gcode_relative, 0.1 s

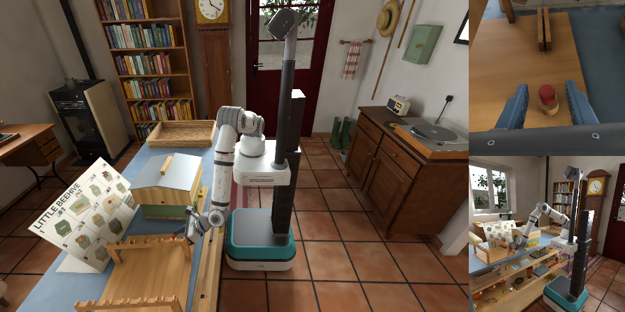R 398 544 873, 85 6 -53, 7 -100 -1, 42. Base. Camera 105 1107 1647, 5 -83 -55, -100 -3 -4

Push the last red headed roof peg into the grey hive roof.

G91 G1 X0.0 Y0.0 Z0.0 A0.0 B0.0 C0.0 S2.2
